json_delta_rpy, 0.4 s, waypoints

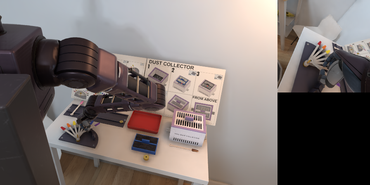R 363 -90 37, -8 -7 -99, 73 67 -11, 2, tips 14 28 91, 15 51 92, 6 36 62, -8 34 54, -18 33 50. Base. Camera -359 -264 722, 83 -8 -55, -7 -100 5

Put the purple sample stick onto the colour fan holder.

{"arm": {"position": {"x": 1.7, "y": 0.7, "z": -2.8}, "rotation": {"roll": -2.2, "pitch": 2.0, "yaw": -0.2}, "grip": 0.04, "thumb": {"thumb_x": 0.1, "thumb_y": -0.3, "thumb_z": 0.6}, "index": {"index_x": 0.6, "index_y": 0.4, "index_z": 0.2}, "middle": {"middle_x": 0.0, "middle_y": 0.1, "middle_z": 0.2}, "ring": {"ring_x": 0.0, "ring_y": -0.2, "ring_z": 0.7}, "little": {"little_x": 0.4, "little_y": -0.5, "little_z": -0.8}}, "base": {"forward": 0.2, "left": -0.2, "turn_left": 0.0}}
